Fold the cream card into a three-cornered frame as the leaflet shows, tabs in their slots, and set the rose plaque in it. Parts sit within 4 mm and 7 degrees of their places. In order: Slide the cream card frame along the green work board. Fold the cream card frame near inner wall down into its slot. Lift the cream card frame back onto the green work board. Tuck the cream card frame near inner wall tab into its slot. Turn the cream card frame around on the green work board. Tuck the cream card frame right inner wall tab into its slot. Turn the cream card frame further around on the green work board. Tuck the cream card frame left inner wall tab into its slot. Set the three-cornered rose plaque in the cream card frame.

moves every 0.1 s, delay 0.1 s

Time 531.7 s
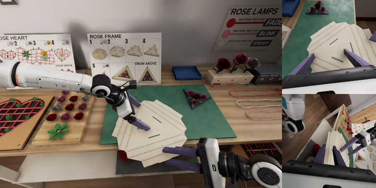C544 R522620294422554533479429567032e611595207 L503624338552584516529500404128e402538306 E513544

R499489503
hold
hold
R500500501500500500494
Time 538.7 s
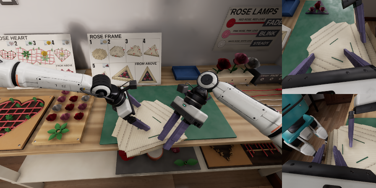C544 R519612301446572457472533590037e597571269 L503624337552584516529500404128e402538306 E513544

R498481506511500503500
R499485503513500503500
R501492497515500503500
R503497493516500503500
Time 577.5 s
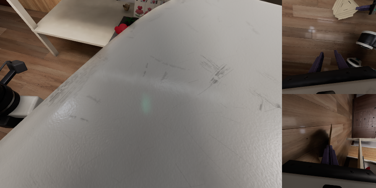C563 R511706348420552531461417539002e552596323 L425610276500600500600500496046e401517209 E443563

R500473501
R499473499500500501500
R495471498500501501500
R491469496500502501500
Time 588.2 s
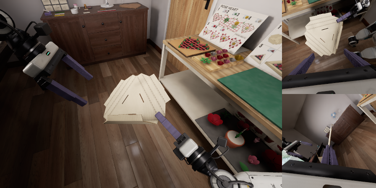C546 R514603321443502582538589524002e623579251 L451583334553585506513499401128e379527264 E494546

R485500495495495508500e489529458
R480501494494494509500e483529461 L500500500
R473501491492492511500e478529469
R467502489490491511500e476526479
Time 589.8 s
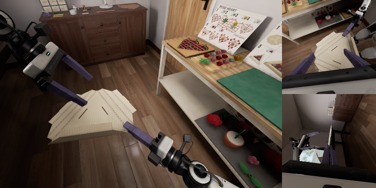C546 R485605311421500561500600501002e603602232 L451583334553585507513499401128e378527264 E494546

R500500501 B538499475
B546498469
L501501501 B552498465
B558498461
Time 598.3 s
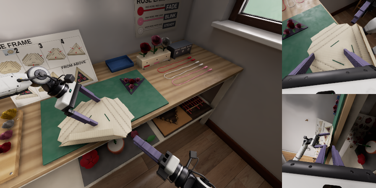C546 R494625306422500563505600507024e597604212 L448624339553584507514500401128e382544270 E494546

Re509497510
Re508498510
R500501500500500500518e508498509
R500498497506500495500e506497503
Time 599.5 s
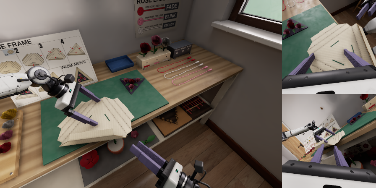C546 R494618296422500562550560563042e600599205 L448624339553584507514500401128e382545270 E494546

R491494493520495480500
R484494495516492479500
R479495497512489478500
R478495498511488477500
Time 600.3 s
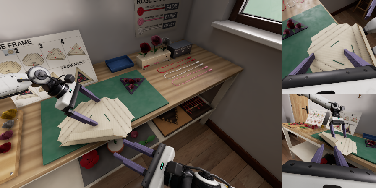C546 R479614292415531543544495590042e607597249 L448624339553584507514500401128e382545270 E494546

R475497498510486475500
R476496498510486475500
R476497499511486474500
R476497499511487474500
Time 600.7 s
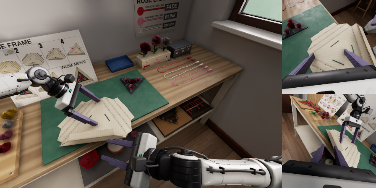C546 R468612291424556533517467593042e588594277 L448624339553584507514500401128e382544270 E494546

R476496499511487475500
R481497499509490480500
R491498500504495489500
hold
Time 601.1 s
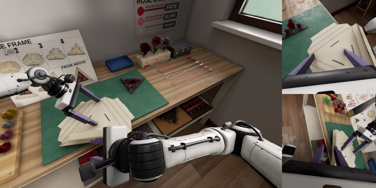C546 R459610290440573532488453587042e566586291 L448624339553584507514500401128e382544270 E494546

hold
R499501501
hold
hold
R499504501501500501500
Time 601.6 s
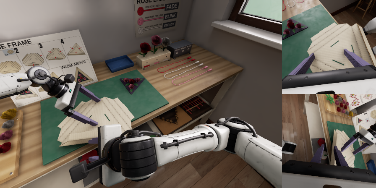C546 R458610290441574531487453587042e566586291 L448624339553584507514500401128e382544270 E494546

R496513501505501501500
R495515503506501501500
R496507508
R498502513499500500500
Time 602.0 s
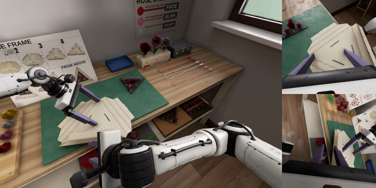C546 R457615291440571536488448584042e566588289 L448624339553584507514500401128e382544270 E494546

R498500514497500499500
R498500513
R498501512501500500500
R499502512503500501500
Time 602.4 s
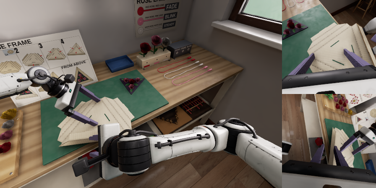C546 R456615296441573535488450586042e566586291 L448624339553584507514500401128e382544270 E494546

R499503511504500501500
R498505510
R498508510
R499510509
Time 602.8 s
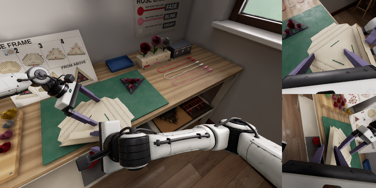C546 R455617302440570538489446583042e568586291 L448624339553584507514500401128e382544270 E494546

R499511509500500500500
R500509507
R500505504
hold
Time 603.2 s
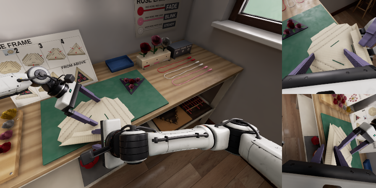C546 R455620304440570538489445583042e569587290 L448624339553584507514500401128e382544270 E494546

hold
R500501500500500500497
hold
hold
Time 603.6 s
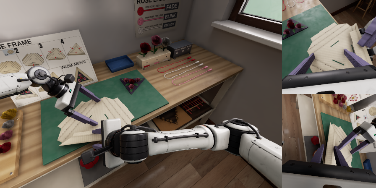C546 R455620304439570538489445583042e569587290 L448624339553584507514500401128e382544270 E494546

hold
R500502500499500499497
hold
R500501501499500500497
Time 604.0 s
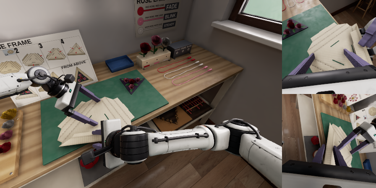C546 R455620304440570538488445583037e569587290 L448624339553584507514500401128e382544270 E494546

hold
R500501501500500500496
hold
hold
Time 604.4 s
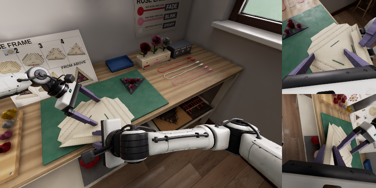C546 R455620304440570538489445583031e569587290 L448624339553584507514500401128e382544270 E494546

R500502500499500500497
hold
R499501501500501500497
hold
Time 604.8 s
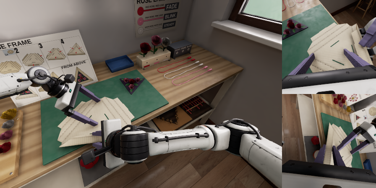C546 R455620304439570538489445583028e569587290 L448624339553584507514500401128e382544270 E494546

R499501502499500500497
R499502504497500499500
R499502508495500499500
R498502511494500499500
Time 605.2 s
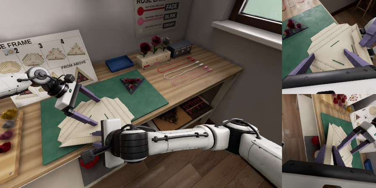C546 R455620304440571536489448584028e568586291 L448624339553584507514500401128e382545270 E494546

R498502512494500499500
R498501510490500499500
R498502512487501498500
R498502512485501498500
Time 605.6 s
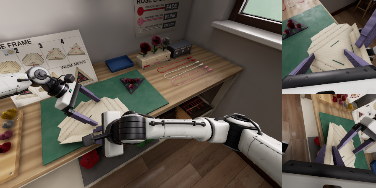C546 R455620308441577525487460591027e567583294 L448624340553584508514500401128e382545270 E494546

R498502510484500498500
R499502509485501498500
R499502508485501498500
R499503507486501498500
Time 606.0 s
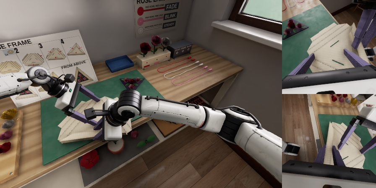C546 R454621310444583505486485598028e564579296 L448624340553584508514500401127e382545270 E494546

R499503506488501498500
R499504506489501498500
R499505506490501498500
R499506505496502499500
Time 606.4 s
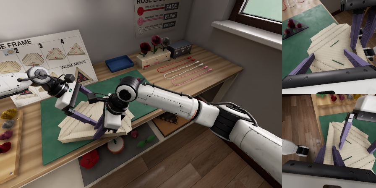C546 R454622311447583485485508599029e560578297 L448624340553584508514500401127e382545270 E494546

R500507502503502500500
R500508500505501500500
R500509498505500500500e506501499
hold
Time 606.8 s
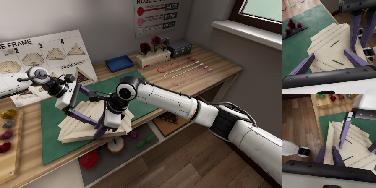C546 R454622311446583490487504599028e562579297 L448624340553584508514500401127e382545270 E494546

R501508498501500499506
hold
hold
hold
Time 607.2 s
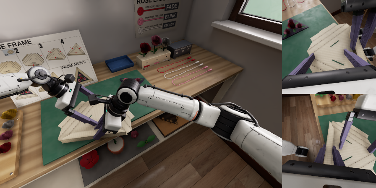C546 R454622310445583492487501599028e563579296 L448624340553584508514500401127e382545270 E494546

hold
R500501501500500500500
hold
hold
hold
R500501500500500500516
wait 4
R499500501
hold
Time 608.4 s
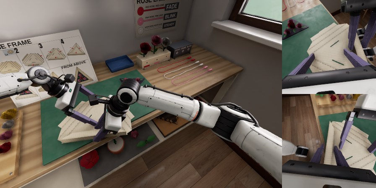C546 R454623310445583492487501599044e563579296 L448624340553584508514500401127e382545270 E494546

hold
R509491501499500499500
R517481501
R519475502500500499500
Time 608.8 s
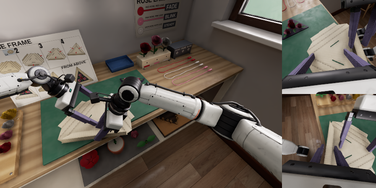C546 R458618310446584491487502599044e565577297 L448624340553584508514500401127e382545270 E494546

R517475502
R511484502
hold
hold
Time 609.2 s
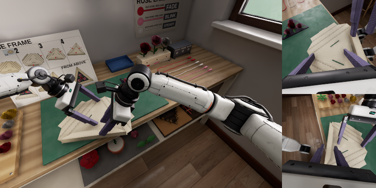C546 R463611311446584492487502599044e569574299 L448624340553584508514500401127e382545270 E494546

hold
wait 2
R499501500
hold
hold
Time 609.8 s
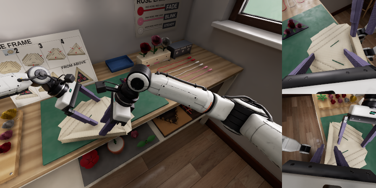C546 R463611311446584491487502599044e569574299 L448624340553584508514500401127e382545270 E494546

hold
R499501486509497502497
R498502471519494504500
R498502466522493505500
R497503467521493505500
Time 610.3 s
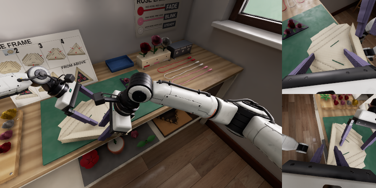C546 R462612303443582504481482597044e573577296 L448624340553584508514500401127e382545270 E494546

R499509469520493507500
R502514472520494509497
R505519475519495512500
R505520477517495512497
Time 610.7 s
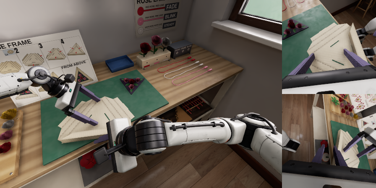C546 R463618288431568524478447582038e581587286 L448624340553584508514500401127e382545270 E494546

R504513485511497508500
R501504496504499503497
hold
hold
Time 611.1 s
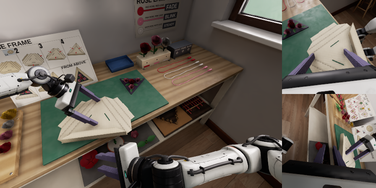C546 R464621284425560529479438576032e587592280 L448624340553584508514500401127e382545270 E494546

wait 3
R500500501
hold
hold
L500494497498500503460
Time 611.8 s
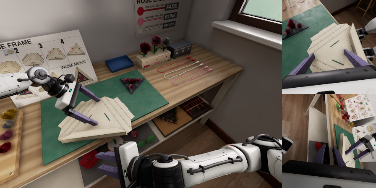C546 R464621284425560529479438576032e587592280 L448624340553584508514500401127e382545270 E494546

L500480496498500506460
L502471495499500508460
L502475489499500509460
L503486479498500513460
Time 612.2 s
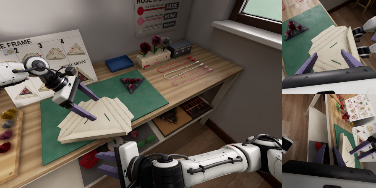C546 R464621284425560529479438576032e587591280 L449614336543590506514500401087e382536270 E494546

L504495468497500517460
L506500461497501518460
L506502460497501519460e512477509
L506503459497500519500
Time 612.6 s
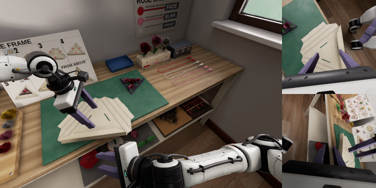C546 R464621284426560529479438576032e587591280 L451613320518598502514500401088e385527271 E494546

L506502462497500518500
L503501477498500511500
L500501493499500504477
hold
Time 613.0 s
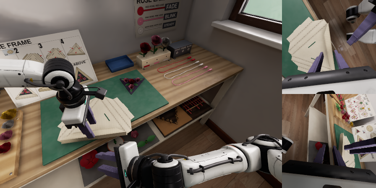C546 R464621284426560529479438576032e587591280 L452614310500600501514501401046e390522275 E494546

hold
L501500500
hold
hold
L501506499
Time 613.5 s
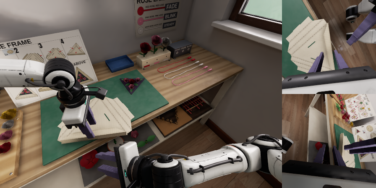C546 R464621284426560529479438576032e587591280 L452614310500600500514500401046e390522276 E494546

L502513498
L501515499
L500514500
L500514500
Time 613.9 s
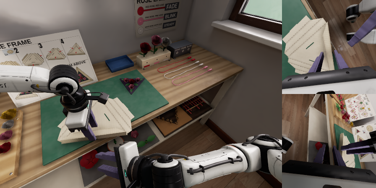C546 R464621284426560529479438576032e587591280 L453620310500600500514500401046e391525277 E494546

L500513500500500500478
L500508500
L500502500
hold
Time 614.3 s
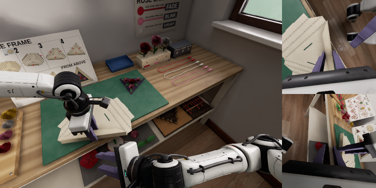C546 R464621284426560529479438576032e587591280 L453623309500600500514500401028e391527278 E494546

L499500500500501500500
L496500500500507500500
L492500501500514500500
L489500501500519500500e495497495
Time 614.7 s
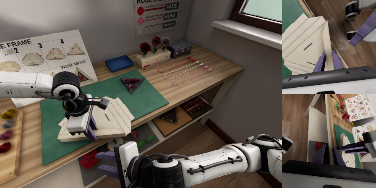C546 R464621284425560529479438576032e587591280 L450623310500600500499500400027e390527277 E494546

L487500502500523500500
L487500504500525500500
L487500505500524500500
L487500506500524500500
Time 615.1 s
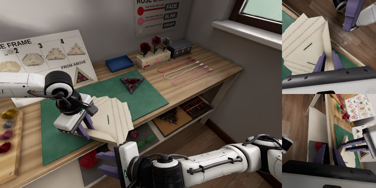C546 R464621284426560529479438576032e587591280 L445623311500600500463500407027e387527274 E494546

L487500506500525500500
L488500508500525500500
L489500510500525500500
L490500510500525500500
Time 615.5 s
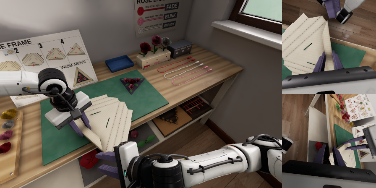C546 R464621284426560529479438576032e587591280 L440623315500600500434500425027e385528272 E494546

L491500511500525500500e499499499
L492500512500525500500e501499501
L492500513500525500500e501500501
L494500513500524500500
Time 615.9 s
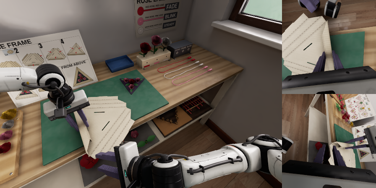C546 R464621284426560529479438576032e587591280 L436623321500600499408500460027e385528272 E494546

L495500513501524500500
L497501514501525500500
L498500515500525500500
L498500515500525500500
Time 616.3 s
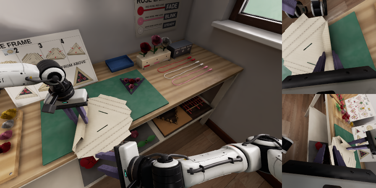C546 R464620284426560529479438576032e587591280 L434623327500600499400500497027e387530274 E494546

L499501514501524500500
L501501512501520500500
L501501510500516500500
L500502505500509500500
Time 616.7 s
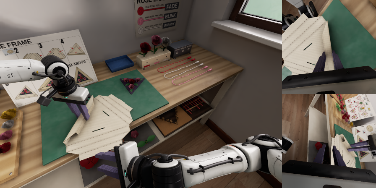C546 R464621284426560529479438576032e587591280 L435623332500600500403500523027e390531277 E494546

hold
hold
R499507506504500501500
R498514511508500502500
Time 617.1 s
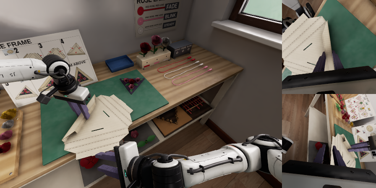C546 R463623286425558531480435573032e587592279 L435623332500600500403500525027e390531277 E494546

R498513513508500502500
R497507515506500502500
R496502517
R496499516
